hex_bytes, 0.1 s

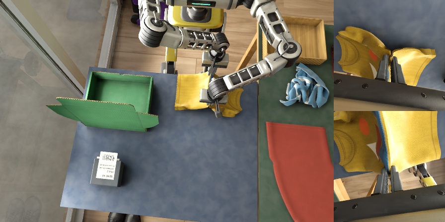R 204 1115 532, -2 99 -16, -100 0 9, 8. L 190 1114 382, 1 100 6, -100 0 9, 8. Base. Camera 1220, 0 96 29, 100 0 0

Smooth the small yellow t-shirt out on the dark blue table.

8178007747FF80D800EE07F77FB7747FC80F801EE1800800800
